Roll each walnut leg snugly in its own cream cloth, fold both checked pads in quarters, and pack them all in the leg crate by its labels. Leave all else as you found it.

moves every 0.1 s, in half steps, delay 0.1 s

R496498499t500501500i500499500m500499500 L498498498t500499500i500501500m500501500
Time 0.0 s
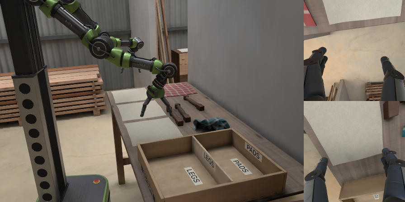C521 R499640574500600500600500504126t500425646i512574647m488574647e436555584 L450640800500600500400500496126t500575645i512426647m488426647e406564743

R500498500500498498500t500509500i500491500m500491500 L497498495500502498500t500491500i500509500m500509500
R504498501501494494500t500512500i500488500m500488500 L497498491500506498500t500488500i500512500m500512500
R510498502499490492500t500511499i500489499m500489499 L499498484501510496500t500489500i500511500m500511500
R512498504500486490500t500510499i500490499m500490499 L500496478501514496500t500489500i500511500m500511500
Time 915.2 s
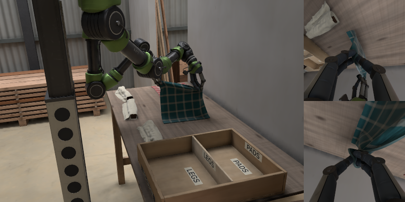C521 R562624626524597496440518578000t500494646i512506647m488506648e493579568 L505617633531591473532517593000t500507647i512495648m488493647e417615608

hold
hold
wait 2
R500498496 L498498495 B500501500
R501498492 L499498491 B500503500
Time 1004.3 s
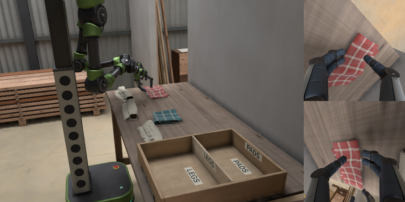C521 R485650715537592513410539482036t500473645i512526647m488526647e415614626 L476651760529594519564466569045t500531645i512469647m488470647e363611746

R517478451502506516500 L529482488483454510500
R518480449502506516500 L532484489483454510500
R520480450502506516500 L535486488484456509500
R520482450500506515500 L535490488482456508500
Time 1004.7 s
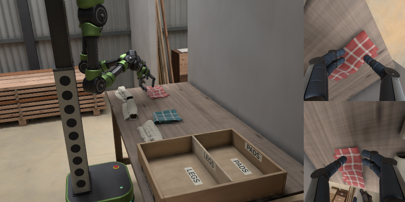C521 R488646707528595513406530486036t500473645i512526647m488526647e412614625 L481648758519597515546477586045t500531645i512470647m488470647e378614744

R519484452500506515500 L533492487482456508500
R518486455501506513500 L532494489484456507500
R517488457503506510500 L530498488487458506500
R516488461501506507500 L529502488488460504500
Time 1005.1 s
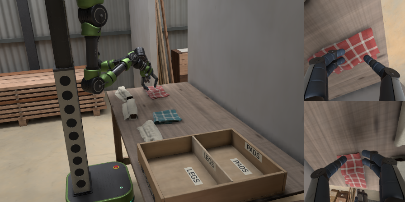C521 R492644699520597513403521489036t500473645i512526647m488526647e410614625 L486647756512599509523488597045t500531645i512470647m488470647e393615743

R515490463501506507500 L529504486490462503500
R513490467502506505500 L527506487491464501500
R513492468502506505500 L525508486493468501500
R510494474 L522510489493472501500
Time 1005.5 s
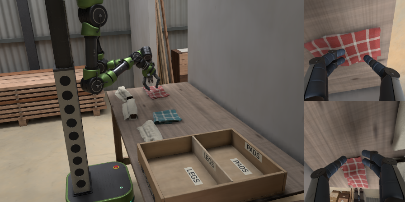C521 R494642693516598513402517493036t500473645i512526647m488526647e409614626 L491647754508600505500495600045t500531645i512470647m488470647e403614742

R509496478500504504500 L519508490494474500500
R507496481 L516508491496478500500
R506496485501502503500 L514506493496482500500
R505496487501502503500 L511506494496486500500
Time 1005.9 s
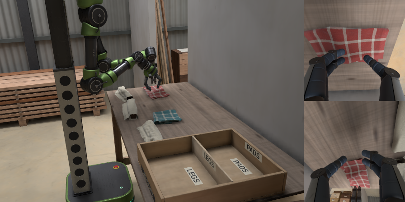C521 R496642689514598514401515495036t500473645i512526647m488526647e408614627 L495649752507600503485498599045t500531645i512470647m488470647e410613741

R504498491 L509504495497488501500
hold
hold
L498500499
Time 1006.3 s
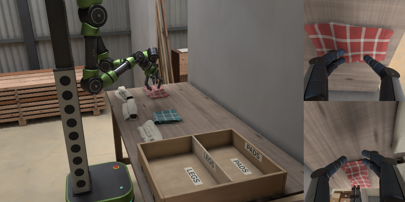C521 R497641687513598514401514496036t500473645i512526647m488526647e408614627 L497650751507600502477500597045t500531645i512470647m488470647e413612741

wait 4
R497498501 L497500501
hold
hold
L499504497t500507500i500493500m500493500
L501508492499498502500
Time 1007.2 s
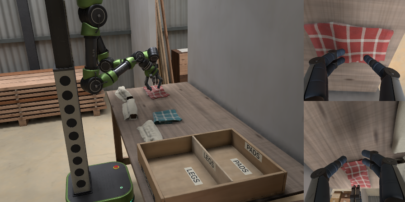C521 R497641687513598514401514496036t500473645i512526647m488526647e408614627 L497650751506600502477500597045t500532645i512469647m488470647e413612741

L502518484499496504500
L504524478499494504500i500498500
L503530477498494506500m500499500
L503532482498494506500
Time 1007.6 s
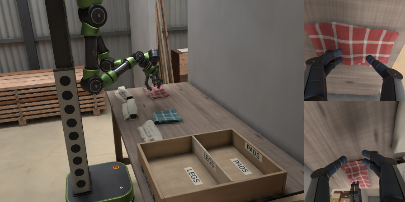C521 R497641687513598514401514496036t500473645i512526647m488526647e408614627 L498654749504600501475500597058t500538645i512463647m488463647e415612740

L501534487498494506500
L501536492
L500538496499496504500
L499538497
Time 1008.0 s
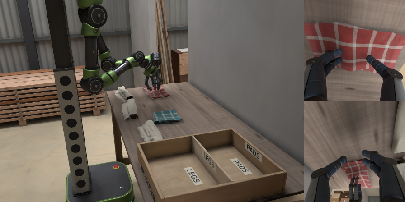C521 R497641687513598514401514496036t500473645i512526647m488526647e408614627 L498660746501600500472500596058t500538645i512463647m488463647e417611740

L498532499
L498524499500498500500
L498514499
hold
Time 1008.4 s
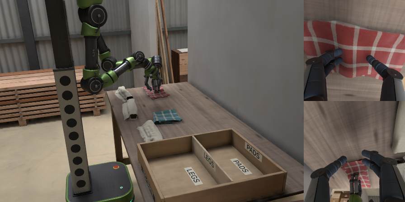C521 R497641687513598514401514496036t500473645i512526647m488526647e408614627 L498665746500600500471500596058t500538645i512463647m488463647e417611740

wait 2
L498502499i500499500
hold
L498502499
L497502501
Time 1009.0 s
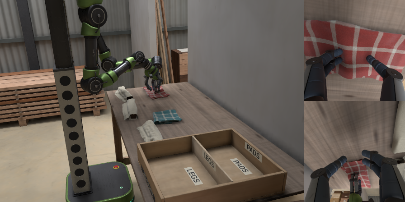C521 R497641687513598514401514496036t500473645i512526647m488526647e408614627 L498666746500600500470500596058t500538645i512463647m488463647e417611740

L497502501
L497504501
hold
L498502499
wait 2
Lt500495500i500505500m500505500
L498502499
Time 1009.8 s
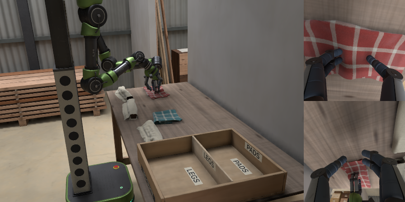C521 R497641687513598514401514496036t500473645i512526647m488526647e408614627 L498666746500600500470500596058t500538645i512463647m488463647e417611740

L498504499t500495500i500505500m500505500
L497504501t500495500i500505500m500505500
Lt500495500i500505500m500505500
Lt500495500i500505500m500505500
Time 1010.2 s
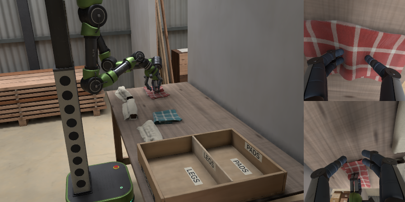C521 R497641687513598514401514496036t500473645i512526647m488526647e408614627 L498666746501600500470500596049t500533645i512467647m488467647e417611740

Lt500495500i500505500m500505500
Lt500495500i500505500m500505500
L497504501t500495500i500505500m500505500
Lt500495500i500505500m500505500
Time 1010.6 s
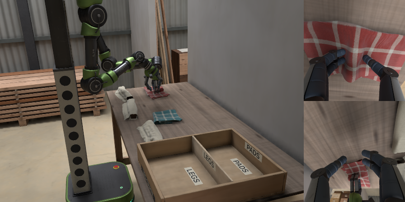C521 R497641687513598514401514496036t500473645i512526647m488526647e408614627 L498666746501600500470500596040t500528646i512471647m488472647e417611740

Lt500495500i500505500m500505500
Lt500495500i500505500m500505500
Lt500495500i500505500m500505500
Lt500495500i500505500m500506500
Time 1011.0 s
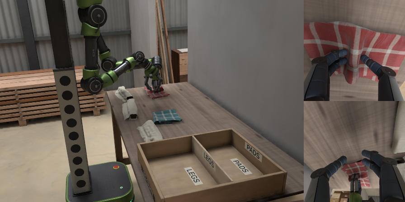C521 R497641687513598514401514496036t500473645i512526647m488526647e408614627 L498666746501600500470500596030t500523646i512476646m488476647e417611740

Lt500494500i500505500m500506500
Lt500494500i500505500m500506500
Lt500494500i500505500m500506500
Lt500493499i500505500m500507499
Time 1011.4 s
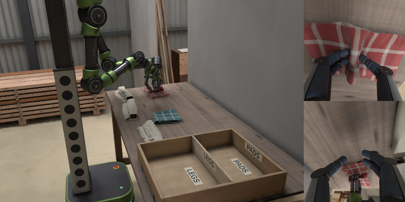C521 R497641687513598514401514496036t500473645i512526647m488526647e408614627 L498666746501600500470500596022t500519646i512479647m488480647e417611740

Lt500499499i500506500m500507499
Lm500507499
Li500507499m500507499
Li500507499m500507499
Li500507499m500507499
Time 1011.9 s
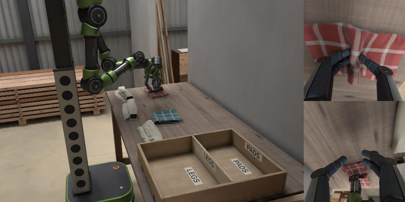C521 R497641687513598514401514496036t500473645i512526647m488526647e408614627 L498666746501600500471500596017t500519646i512483647m488485647e418611740

Li500507499m500507499
Lm500502499
Lt500495498i500504498m500505498
Lt500489496i500508496m500509496
Lt500484494i500512495m500513495
L497502501t500484494m500513495
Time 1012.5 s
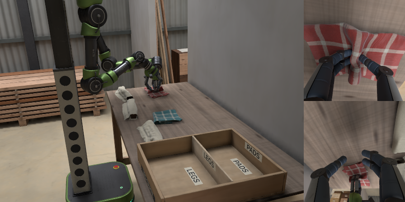C521 R497641687513598514401514496036t500473645i512526647m488526647e408614627 L498666746501600500471500596013t500518645i512487646m488488647e417611740

hold
L498504499
hold
Lm500510496
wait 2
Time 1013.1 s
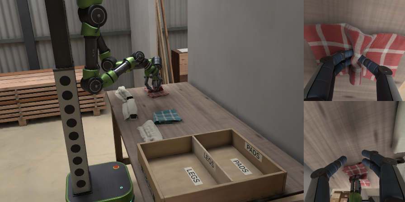C521 R497641687513598514401514496036t500473645i512526647m488526647e408614627 L498666746501600500470500596009t500516645i512490645m488491646e418611740

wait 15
R497496501 L497500501
R497482501e500482500 L497486501e502482501
R498464499e500464500 L497468501e502464501
R500446500e502450501 L498448499e502450501
R498438499e503446503 L496438499e502446501
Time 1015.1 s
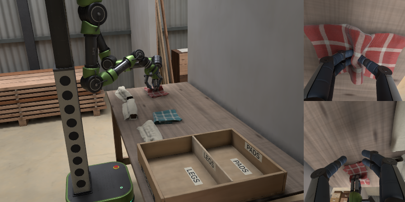C521 R497638687513598514401514496036t500473645i512526647m488526647e408612627 L498663746500600500471500596008t500515645i512490646m488491646e417609740

R497436501e503446503 L496436499e503446499
R497444501e500446500 L498446499e503444499
R498462499e498452499 L498462499e504450500
R498482499
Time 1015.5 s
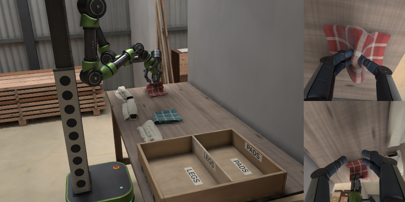C521 R497628688513598514401514496036t500473645i512526647m488526647e408603628 L498654746500600500471500596008t500515645i512490646m488491646e417600740

hold
hold
hold
L497490501
L497480501501504498500
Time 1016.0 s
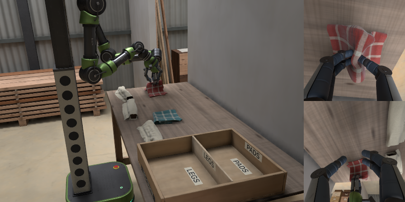C521 R497626688513598514401514496036t500473645i512526647m488526647e408599627 L498652746500600500471500596008t500515645i512490646m488491646e417596740

L497466501501506496500
L498454499500510494500
L498442499501512492500
L497436501502512490500
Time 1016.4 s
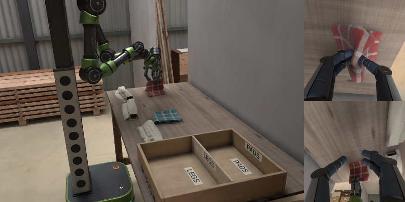C521 R497626688513598514401514496036t500473645i512526647m488526647e408599627 L498648746502600500473500596008t500515645i512490646m488491646e416596740

L497434501502514490500
L497436503502514490500
L497438503504518491500
L497442503503522493500
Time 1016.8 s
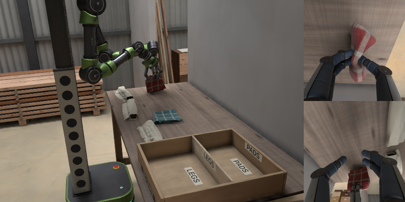C521 R497626687513598514401514496036t500473645i512526647m488526647e408599627 L498637746508600501481501598008t500515645i512490646m488491646e413597740

L496444505502528494500
L493446506500530496500
L492448510499530497500
L491450512499530497500
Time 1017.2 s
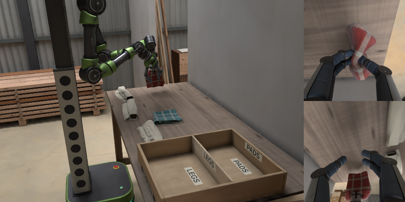C521 R497626687513598514401514496036t500473645i512526647m488526647e408599627 L498628747512599500495500600007t500515644i512490645m488491646e410598740

L491454512501528498500
L491460512501526496500
L493470508501520498500i500509497m500511496
L493478506501516498500
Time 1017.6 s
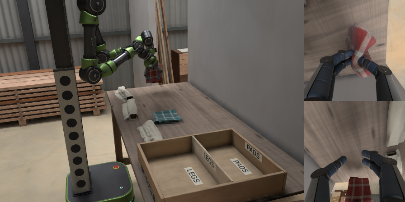C521 R497626688513598514401514496036t500473645i512526647m488526647e408599627 L497620749513599498512500599007t500514644i512490645m488491646e408598741

hold
L497492501t500487495i500509496
hold
hold
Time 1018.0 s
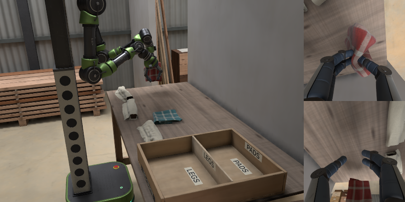C521 R497626688513598514401514496036t500473645i512526647m488526647e408599627 L496617750513599498518500598006t500514644i512490646m488491646e407598741

hold
hold
hold
Li500510496
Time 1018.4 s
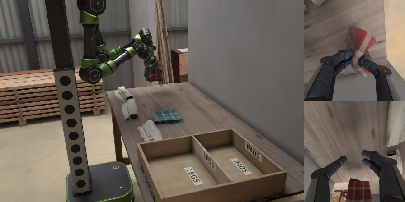C521 R497626688513598514401514496036t500473645i512526647m488526647e408599627 L496617750513599498519500598006t500514644i512490646m488491646e408598741

hold
Lm500511495
hold
hold
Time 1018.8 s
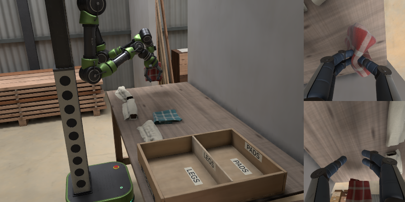C521 R497626688513598514401514496036t500473645i512526647m488526647e408599627 L496617750513599498518500598006t500514644i512491646m488491646e408598741

hold
B500495500
B500486500
B501475501
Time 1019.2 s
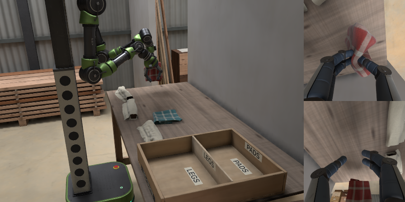C521 R497626687513598514401514496036t500473645i512526647m488526647e408599627 L496617750513599497518500598006t500514644i512491646m488491646e408598741

B501465501
B501456501
B501449500
B501443501
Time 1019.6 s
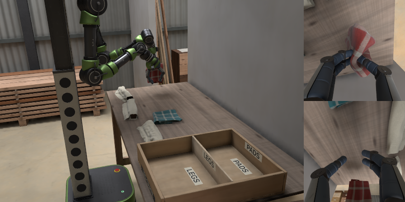C521 R501626674513598514401514496036t500473645i512526647m488526647e412599613 L500617736514599497518500598006t500514644i512491646m488491646e412598727

B501440501
B501439501
B502440501
B502443501
